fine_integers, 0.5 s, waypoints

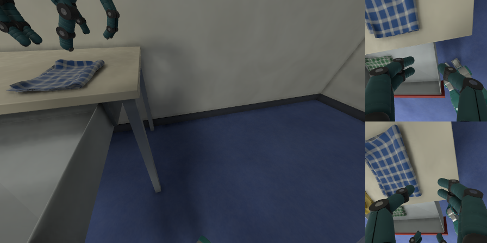R 633 -202 930, 12 12 -99, -71 -68 -17, 43, tips 0 -31 146, 12 30 146, -12 30 147. L 517 -80 928, 12 12 -99, -71 -69 -17, 44, tips 0 31 145, 12 -30 147, -12 -30 147. Base. Head -46 40. Camera 159 -61 953, 53 -55 -64, -72 -70 0
63333,-20163,93029,-27461,11669,-928,4348,0,-3091,14550,1152,2965,14641,-1152,2970,14655,51734,-8043,92825,-27507,11638,-953,4375,0,3102,14538,1151,-2994,14690,-1152,-2973,14676,0,0,0,-8002,7005

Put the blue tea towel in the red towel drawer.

63330,-20143,93031,-27460,11666,-935,4346,0,-3068,14545,1152,2963,14634,-1151,3043,14647,51735,-7988,92835,-27507,11634,-951,4414,0,3152,14538,1152,-3012,14688,-1152,-2943,14675,3737,-8147,1100,-7989,7007
